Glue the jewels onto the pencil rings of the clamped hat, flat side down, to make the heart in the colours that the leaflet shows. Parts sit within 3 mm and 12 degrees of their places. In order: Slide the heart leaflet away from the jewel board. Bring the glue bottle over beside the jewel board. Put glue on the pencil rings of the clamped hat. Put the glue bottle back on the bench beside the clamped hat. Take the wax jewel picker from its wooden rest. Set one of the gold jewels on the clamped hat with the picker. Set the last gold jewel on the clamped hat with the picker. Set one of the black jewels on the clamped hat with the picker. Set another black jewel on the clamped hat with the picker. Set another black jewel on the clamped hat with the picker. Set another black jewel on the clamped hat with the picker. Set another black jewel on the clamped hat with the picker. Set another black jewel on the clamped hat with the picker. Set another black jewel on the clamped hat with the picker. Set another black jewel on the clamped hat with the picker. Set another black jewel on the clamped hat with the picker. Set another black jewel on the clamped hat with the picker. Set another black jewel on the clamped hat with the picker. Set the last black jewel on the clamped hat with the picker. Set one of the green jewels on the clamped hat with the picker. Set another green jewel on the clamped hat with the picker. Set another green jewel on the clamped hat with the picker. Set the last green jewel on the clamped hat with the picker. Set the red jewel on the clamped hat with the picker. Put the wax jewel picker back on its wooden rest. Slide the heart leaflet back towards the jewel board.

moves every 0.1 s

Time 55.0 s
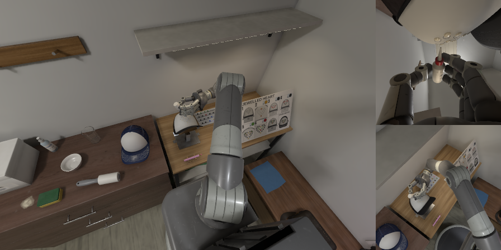C553 R491664405414507449550486414025t500475676i530512678m500524677r470522678e541594366

R507504508
R502506502
R499501500
R499495500
R494494498
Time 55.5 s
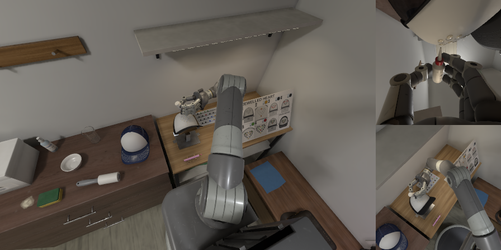C553 R492664406414507449550486414025t500475676i530512678m500524677r470522678e542597366

R487495495
R483499493
R485503493
R492505496
R498505499
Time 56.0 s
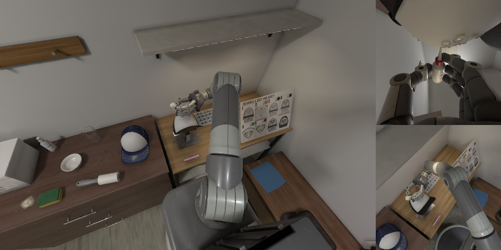C553 R485665403414507449550486414025t500475676i530512678m500524677r470522678e537594366

R500501501
R499496499
R498497493
R498500487
R500504491
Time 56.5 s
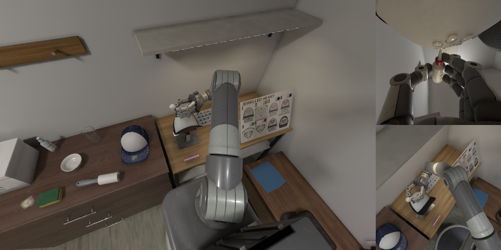C553 R485665400414507449549486414025t500475676i530512678m500524677r470522678e536591365

R501505497
R501501500
R498497500
R492498504
R487502509
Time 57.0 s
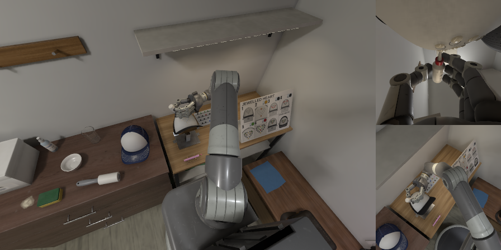C553 R483665401414507449550486414025t500475676i530512678m500524677r470522678e535592366

R492505508
R499505503e496507503
R501500500
R498497499
R496498494
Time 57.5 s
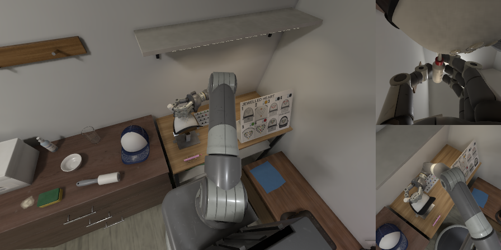C553 R481666402414507449550486414025t500475676i530512678m500524677r470522678e533594366

R497502489
R500504492
R502505498
R501501500
R499496498
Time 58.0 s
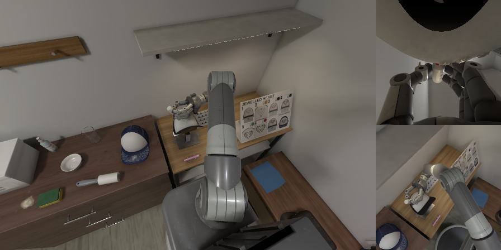C553 R481668399414507449550486414025t500475676i530512678m500524677r470522678e532593366

R502496493
R507499489
R508502493
R504504498
R500501500
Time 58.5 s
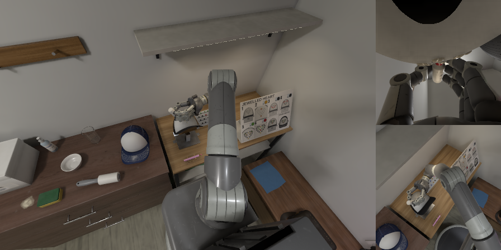C553 R483668396414507449549486414025t500475676i530512678m500524677r470522678e532591365

R498494499
R500485499502500496500
R501479500504501490500
R500479501507502483500
R499482500510502478500
